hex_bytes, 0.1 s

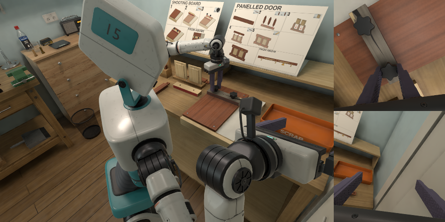R 267 324 266, 84 29 45, 53 -33 -78, 128. L 197 624 892, 0 100 0, -89 0 -45, 35. Base. Camera 1562, -9 65 76, 99 13 0

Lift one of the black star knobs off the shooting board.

8008008008008008000008008008007FF80053CCB0800800800
